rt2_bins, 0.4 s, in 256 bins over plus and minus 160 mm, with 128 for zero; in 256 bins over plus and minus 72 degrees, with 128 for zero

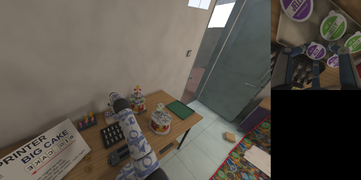R 663 -44 35, 0 0 -100, 2 -100 0, 41, tips 0 -28 146, 25 15 146, -24 14 146. Base. Camera 17 107 770, 72 -42 -55, -50 -87 0

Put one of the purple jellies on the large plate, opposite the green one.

0 119 120 152 128 128 123 208 128 128 128 128 128 128 127 128 128 128 128 128
